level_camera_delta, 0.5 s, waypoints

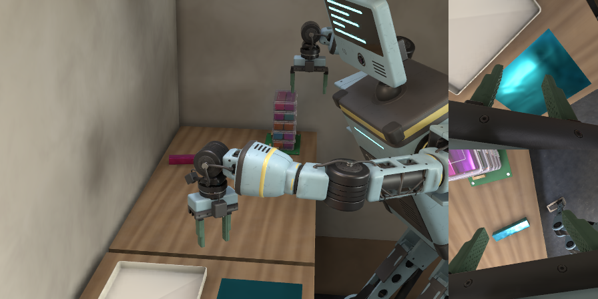R 302 677 2299, 1 100 -1, 99 -1 -13, 102. L -27 791 1418, 1 100 0, 90 -1 44, 55. Base. Camera 950, 0 37 93, 100 0 0

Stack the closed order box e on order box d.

done
